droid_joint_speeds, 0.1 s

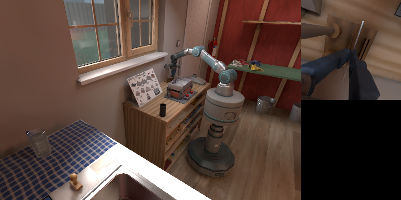R joints -32 60 57 0 63 -17, 651 382 77, 0 0 -100, -75 66 0, 2. Torso joints 170. Base. Camera -1338 847 822, 87 -7 -48, -8 -100 1

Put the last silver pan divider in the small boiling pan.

[-0.06, -0.15, 0.18, 0.00, -0.03, 0.06, 1.00, 0.000, 0.000, 0.000, 0.00]
